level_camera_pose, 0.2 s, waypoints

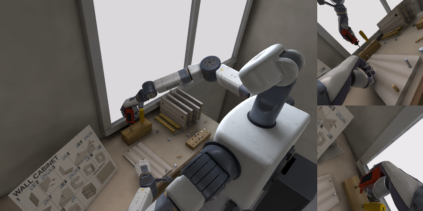R -132 838 910, -2 100 1, -98 -2 21, 36, tips 12 23 124, 21 73 125, 5 75 125, -12 69 121, -28 71 109. L -38 997 669, -10 90 42, 21 43 -88, 1, tips 15 -40 124, 24 -56 125, 6 -56 125, -10 -41 66, -21 -39 59. Base. Camera 1031, 2 64 77, 100 -4 0
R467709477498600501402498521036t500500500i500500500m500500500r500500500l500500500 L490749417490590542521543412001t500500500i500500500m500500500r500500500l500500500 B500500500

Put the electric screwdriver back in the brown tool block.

R467714478498600501402498521021t504533488i498481495m500487496 L490752417490591541521542412020t499519503r500500499
